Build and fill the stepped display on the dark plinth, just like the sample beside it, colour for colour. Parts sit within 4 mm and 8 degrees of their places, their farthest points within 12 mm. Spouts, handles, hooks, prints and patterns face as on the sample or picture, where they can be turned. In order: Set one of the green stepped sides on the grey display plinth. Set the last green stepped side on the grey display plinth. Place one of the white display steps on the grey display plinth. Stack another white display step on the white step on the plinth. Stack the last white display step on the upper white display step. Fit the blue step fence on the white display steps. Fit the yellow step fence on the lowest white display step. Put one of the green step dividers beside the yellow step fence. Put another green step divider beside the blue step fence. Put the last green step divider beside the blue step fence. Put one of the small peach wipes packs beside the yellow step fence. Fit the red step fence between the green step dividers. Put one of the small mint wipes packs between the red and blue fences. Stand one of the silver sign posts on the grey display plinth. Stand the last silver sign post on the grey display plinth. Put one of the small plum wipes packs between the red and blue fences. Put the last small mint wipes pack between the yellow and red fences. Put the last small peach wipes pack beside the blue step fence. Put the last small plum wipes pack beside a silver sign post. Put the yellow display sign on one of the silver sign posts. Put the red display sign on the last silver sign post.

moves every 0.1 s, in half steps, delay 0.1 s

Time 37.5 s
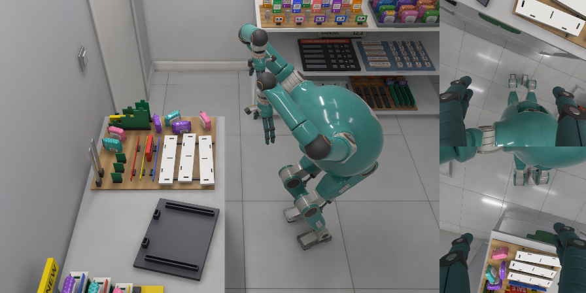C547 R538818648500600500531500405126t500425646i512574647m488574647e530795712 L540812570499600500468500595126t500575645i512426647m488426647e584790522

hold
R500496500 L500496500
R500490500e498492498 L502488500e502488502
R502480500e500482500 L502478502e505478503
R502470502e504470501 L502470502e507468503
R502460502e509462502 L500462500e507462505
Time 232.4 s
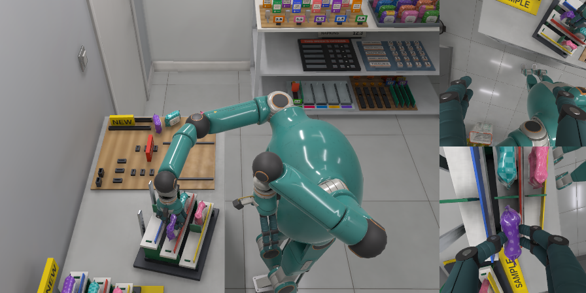C547 R454838472501600500597499476015t500484645i512516646m488517647e476785543 L526756419499600500476500597126t500575645i512426647m488426647e586734393

R500524498
R500524500
R500522500
R500518500
R500512500
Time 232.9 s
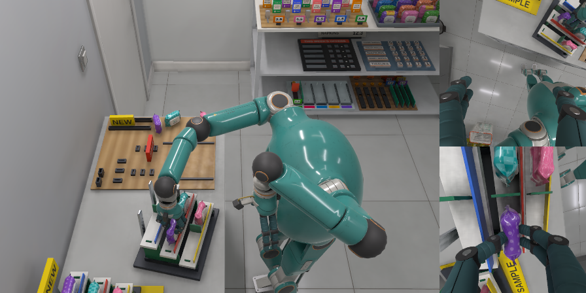C547 R454844472501600499597499476015t500484645i512516646m488517647e477788543 L526756419499600500476500597126t500575645i512426647m488426647e586734393

hold
hold
hold
R500502500t500501499i500499499
Rt500497500i500503500m500503500
Rt500492500i500507500m500506500
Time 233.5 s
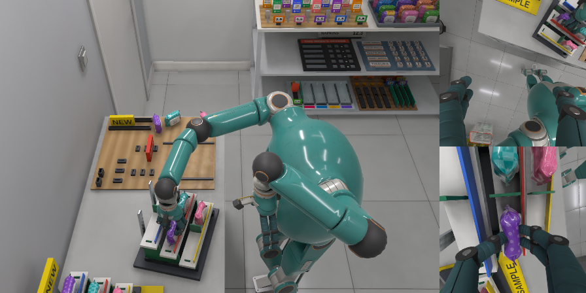C547 R454846472501600499597499476016t500484645i512516646m488517647e477789543 L526756419499600500476500597126t500575645i512426647m488426647e586734393

Rt500491500i500508500m500507500
hold
Rm500503500
hold
hold
R500494500
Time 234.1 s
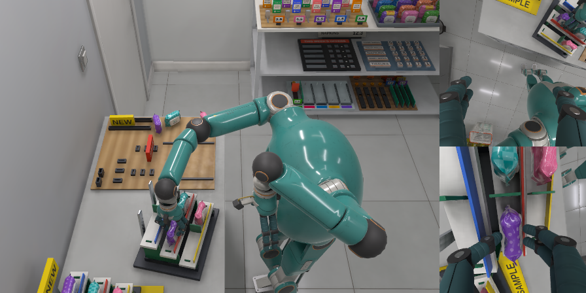C547 R454846472501600499597499476033t500475645i512524646m488524647e477789543 L526756419499600500476500597126t500575645i512426647m488426647e586734393

R500484500
R498466502
R499448506e499464506
R500436518500502502500t500497500i500503500m500503500
R499434541500504502500
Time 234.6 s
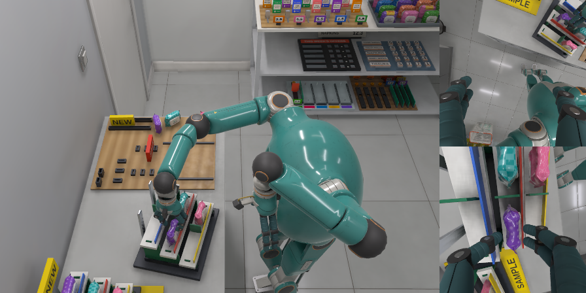C547 R454837473501600499597499475033t500474645i512525646m488524647e476785543 L526756419499600500476500597126t500575645i512426647m488426647e586734393

R495448569500506502500m500503500
R491468596501510504500
R488488613503512503500
R488502622503512503500
R491510623503512503500e502502618
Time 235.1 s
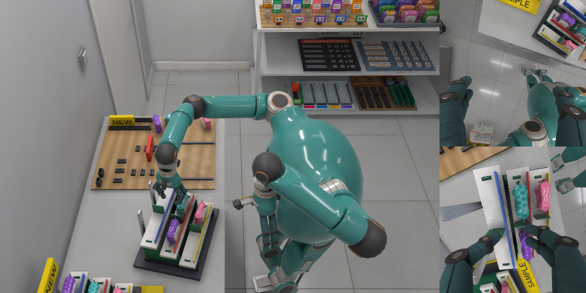C547 R452827497497600501594503467039t500472645i512527646m488528647e472779564 L526756419499600500476500597126t500575645i512426647m488426647e586734393

R491514623503512503500e512500616
R488518622503512503500e521502612
R488520622503512503500
R490520621503510503500
R490522621503510503500
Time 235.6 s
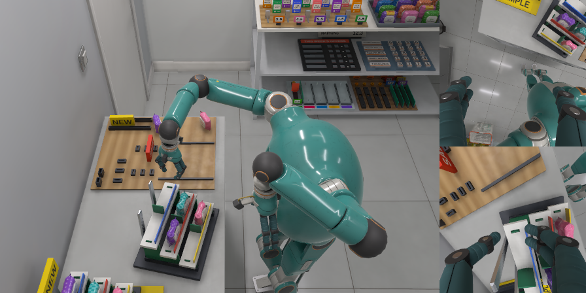C547 R449832531493600503590508457039t500472645i512527646m488528647e477780596 L526756419499600500476500597126t500575645i512426647m488426647e586734393

R488526622503512503500
R488528622503512503500
R490528621503512503500
R490528621503512503500e561486572
R490530619503512505500e564482566
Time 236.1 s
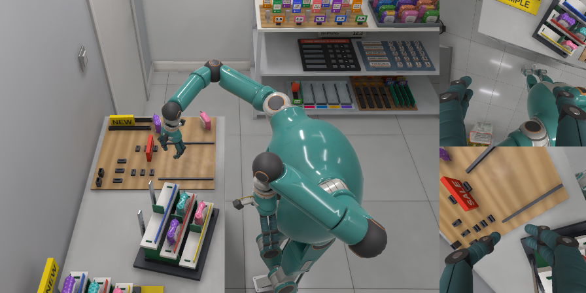C547 R446839565490599506584512448039t500472645i512527646m488528647e491781622 L526756419499600500476500597126t500575645i512426647m488426647e586734393

R488530620503512505500
R488530622503512503500
R490528621503512503500
R490528619503512503500
R490528619503512505500
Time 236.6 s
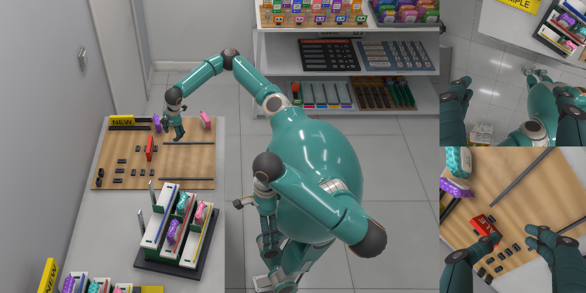C547 R443847598487599510577516439039t500472645i512527646m488528647e508777637 L526756419499600500476500597126t500575645i512426647m488426647e586734393

R490530621503512505500
R490530621505512503500
R490530619505512503500
R490528619503512505500
R490528611503510505500
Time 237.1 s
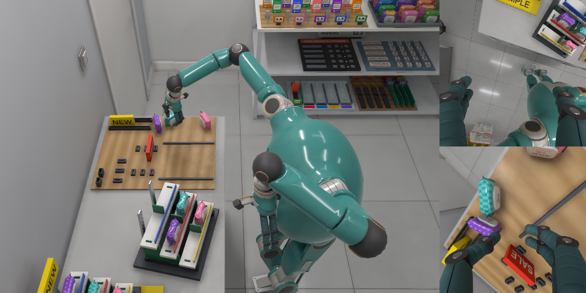C547 R441856632485598515569521431039t500472645i512527646m488528647e517775642 L526756419499600500476500597126t500575645i512426647m488426647e586734393

R491530596505508503500
R493528569502506502500
R497520540502504502500
R500510518
hold
